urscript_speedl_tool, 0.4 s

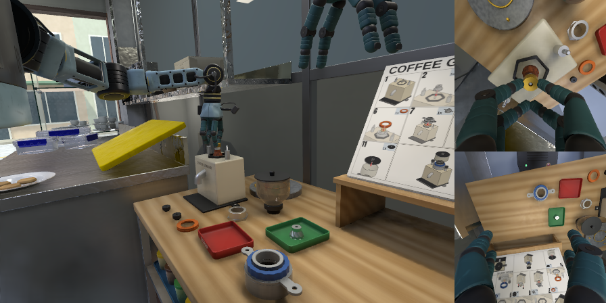R 175 -65 400, 0 100 0, -36 0 93, 112, tips 19 -66 131, 19 66 131, -19 66 131, -19 -66 131. L -60 124 868, -8 100 2, -23 0 -97, 18, tips 18 17 131, 19 -16 130, -19 -6 126, -19 6 126. Base. Camera 324, -1 18 98, 100 6 0

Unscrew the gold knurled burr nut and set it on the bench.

speedl(in_tool([0.000, 0.000, 0.000, 0.00, 0.00, 0.00]), a=5) # right
rq_move(0) # right
set_thumb([0.000, 0.000, 0.000]) # right
set_index([0.000, 0.000, 0.000]) # right
set_middle([0.000, 0.000, 0.000]) # right
set_ring([0.000, 0.000, 0.000]) # right
speedl(in_tool([0.014, 0.034, -0.002, -0.17, 0.00, -2.08]), a=5) # left
rq_move(249) # left
set_thumb([0.000, -0.003, -0.001]) # left
set_index([0.000, 0.004, 0.000]) # left
set_middle([0.000, 0.000, 0.000]) # left
set_ring([0.000, -0.003, 0.002]) # left
set_base([0.000, 0.000, 0.000])
